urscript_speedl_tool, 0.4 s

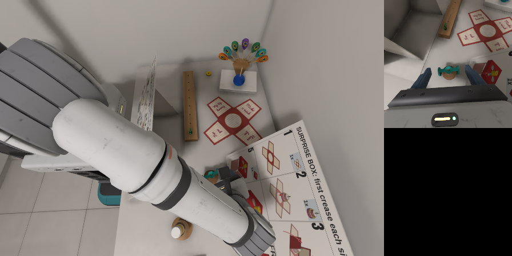R 24 551 98, -25 76 60, 93 0 38, 85. Camera 636, -7 90 44, 100 7 0

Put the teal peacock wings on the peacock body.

speedl(in_tool([-0.004, 0.001, 0.021, 0.02, 0.00, -0.02]), a=5)
rq_move(59)
